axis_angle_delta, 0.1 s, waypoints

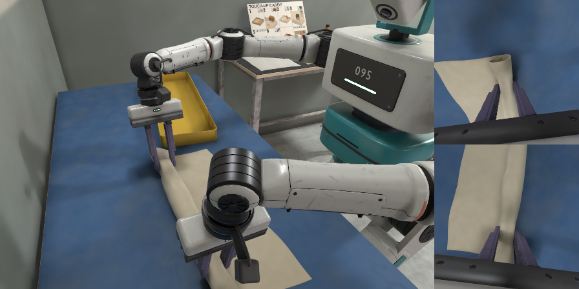R 614 -146 33, -2 26 -96, 100 2 -1, 32. L 605 190 35, 0 -26 -97, 100 2 0, 33. Base. Camera 726 496 507, -32 -78 -54, -93 38 0

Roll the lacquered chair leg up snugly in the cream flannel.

right position: 0.5 -0.1 0.1; rotation: 0.00 -1.00 0.01 10.6; gripper: 2.2
left position: 0.5 0.0 -0.1; rotation: 0.02 -1.00 0.06 10.2; gripper: 0.1
base: 0.1 0.0 0.0
